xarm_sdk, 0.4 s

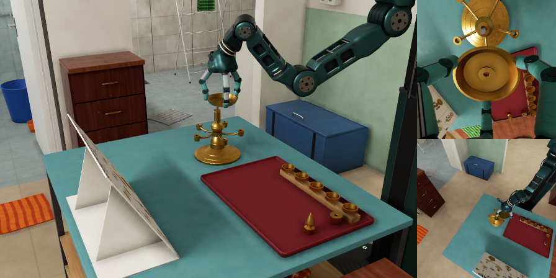R 625 17 239, 0 -1 -100, -89 46 0, 92, tips 0 -55 152, 47 27 152, -46 27 152. Base. Camera 809 1338 677, -9 -91 -40, -99 11 -1
arm.set_servo_cartesian([625.1, 17.0, 239.5, -179.7, -0.3, -117.2])
arm.set_gripper_position(528)
arm.move_thumb(0.0, -55.2, 152.1)
arm.move_index(46.8, 27.0, 152.3)
arm.move_middle(-46.2, 26.7, 152.3)
base.move(0.0, 0.0, 0.0)

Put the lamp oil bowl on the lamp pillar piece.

arm.set_servo_cartesian([632.4, -42.9, 259.7, -179.7, -0.4, -117.2])
arm.set_gripper_position(442)
arm.move_thumb(0.0, -44.6, 151.2)
arm.move_index(31.7, 18.5, 150.5)
arm.move_middle(-29.4, 17.4, 150.2)
